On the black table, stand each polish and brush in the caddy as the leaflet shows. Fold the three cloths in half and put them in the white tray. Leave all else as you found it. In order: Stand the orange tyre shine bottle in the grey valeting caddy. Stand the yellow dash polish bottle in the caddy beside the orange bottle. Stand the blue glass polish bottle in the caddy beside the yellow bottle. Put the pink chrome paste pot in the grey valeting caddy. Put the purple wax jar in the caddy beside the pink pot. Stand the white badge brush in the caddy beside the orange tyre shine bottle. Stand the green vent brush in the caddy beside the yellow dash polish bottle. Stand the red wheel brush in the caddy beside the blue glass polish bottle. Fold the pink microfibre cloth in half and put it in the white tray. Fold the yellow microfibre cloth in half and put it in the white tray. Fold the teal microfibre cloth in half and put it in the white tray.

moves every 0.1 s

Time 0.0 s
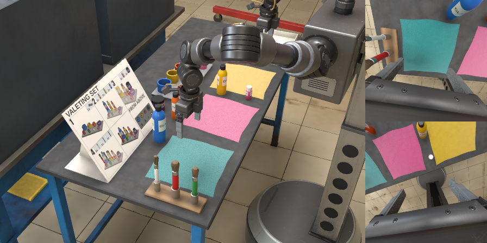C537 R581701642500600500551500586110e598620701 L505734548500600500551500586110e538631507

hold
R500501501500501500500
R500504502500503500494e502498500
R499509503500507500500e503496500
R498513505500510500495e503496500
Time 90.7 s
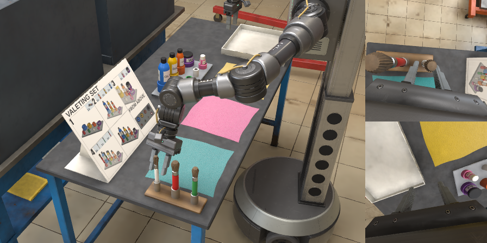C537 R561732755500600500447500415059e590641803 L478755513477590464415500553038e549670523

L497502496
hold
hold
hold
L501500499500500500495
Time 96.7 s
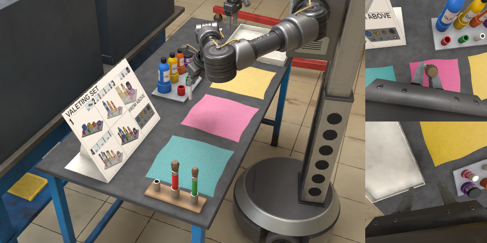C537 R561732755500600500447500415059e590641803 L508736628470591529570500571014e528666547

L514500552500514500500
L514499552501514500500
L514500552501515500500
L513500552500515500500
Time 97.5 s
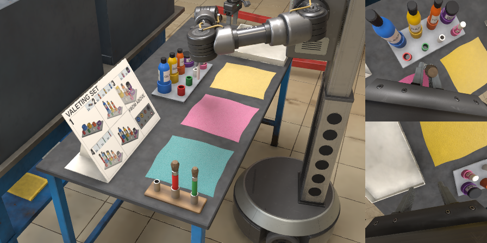C537 R561732755500600500447500415059e590641803 L517736666483591538591500542014e516668583

L501499553501501500500e498498552
L499500553e501499551
L496499553
L495501551
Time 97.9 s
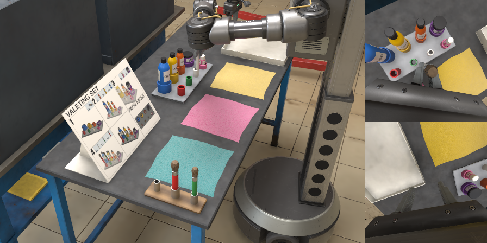C537 R561732755500600500447500415059e590641803 L517736689484591538591499541014e516667604

L496507544
L497513535
L498516520
L499516507
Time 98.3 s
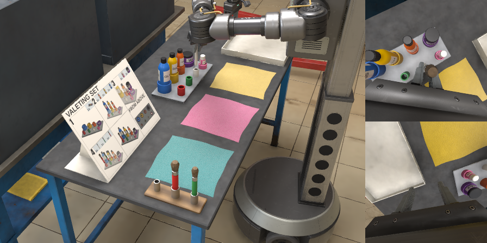C537 R561733755500600500447500415059e590641803 L515740704483591538591500541014e519670617

L499510500
L500504499
hold
hold
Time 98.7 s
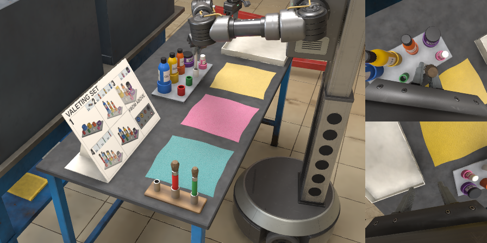C537 R561732755500600500447500415059e590641803 L515743704483591539591500541014e519672617

hold
L500500498
L500500496
L501500495
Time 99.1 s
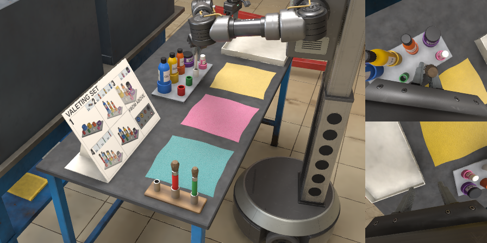C537 R561732755500600500447500415059e590641803 L515743703483591539591500541014e519672617

L502499495
L501499496
L500500497
L500500498
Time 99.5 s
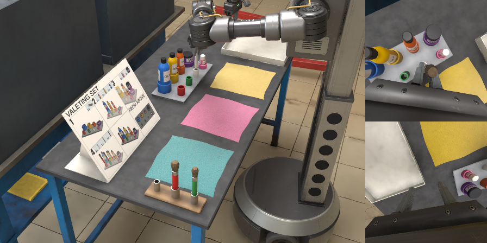C537 R561732755500600500447500415059e590641803 L515743702483591539591500541014e519672615

hold
hold
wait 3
L500501500
hold
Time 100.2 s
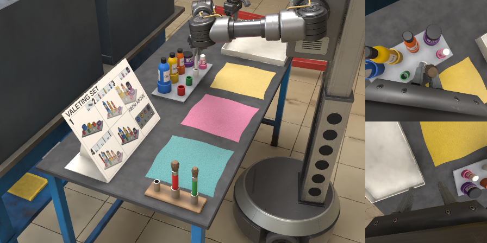C537 R561732755500600500447500415059e590641803 L515743702483591539591500541014e519672615

L500503500
L500504500
L500505500
L500505500
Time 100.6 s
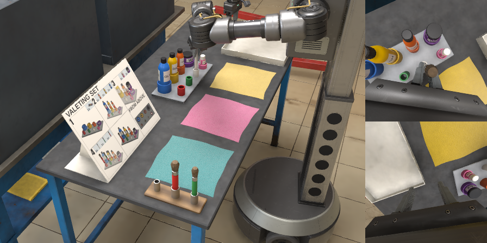C537 R561732755500600500447500415059e590641803 L515745702483591539591500541014e519673615

L500506500
L500506500
L500506500
L501505500
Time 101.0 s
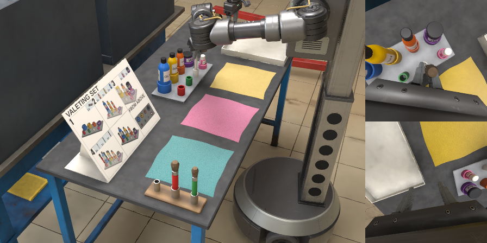C537 R561732755500600500447500415059e590641803 L515747702483591539591500541014e519675615

L501506499
L500506499
L500506499
L500505500
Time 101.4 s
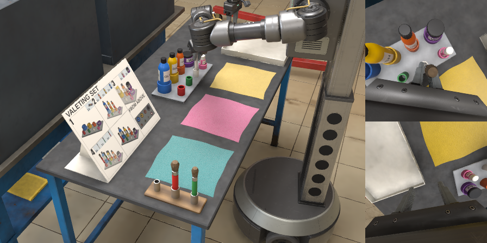C537 R561732755500600500447500415059e590641803 L516750702483591539591500541014e520677615

L500505500
L500505500e500499502
L500505500
L500505500
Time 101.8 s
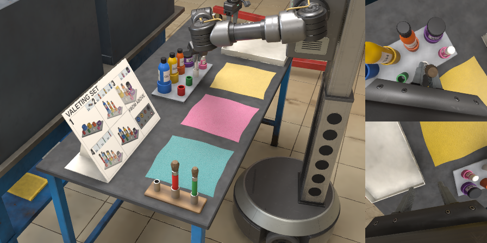C537 R561732755500600500447500415059e590641803 L515752702483591539591500541014e520677615

L500506500
L500506500
L500505500
L500503500
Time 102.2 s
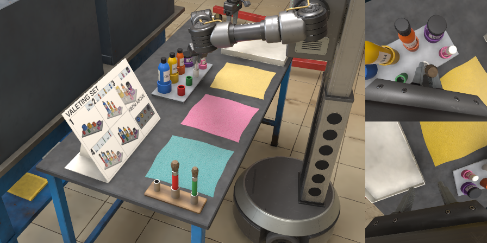C537 R561732755500600500447500415059e590641803 L515754702483591539591500541014e520679615

L500503500
L500503499
L500500500
hold
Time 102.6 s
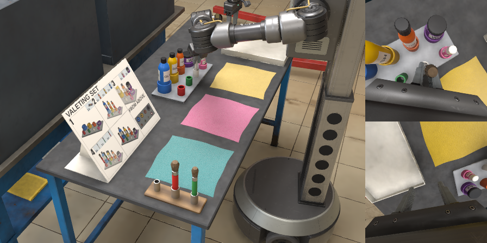C537 R561732755500600500447500415059e590641803 L515754702483590539591500541014e520679615

L500500500
hold
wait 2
L500500499500500500523
hold
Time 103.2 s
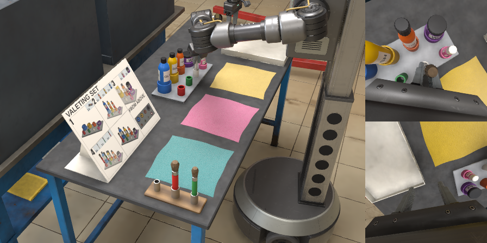C537 R561732755500600500447500415059e590641803 L515754702483591539591500541014e520679615

hold
hold
hold
hold
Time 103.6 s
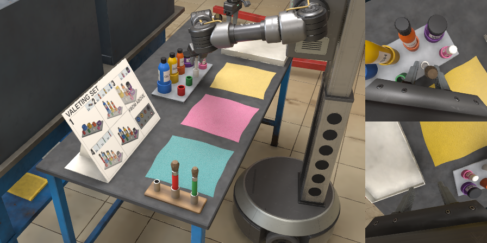C537 R561732755500600500447500415059e590641803 L515754702483591539591500541037e520679615

hold
hold
hold
hold
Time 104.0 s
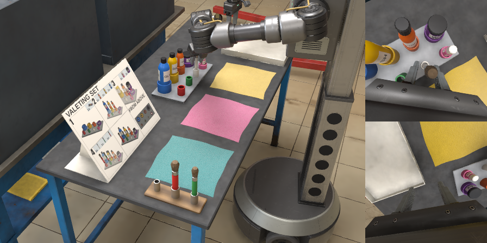C537 R561732755500600500447500415059e590641803 L515754702483591539591500541037e520679615

L503497495
L506494488
L510488477
L512485468500499500500
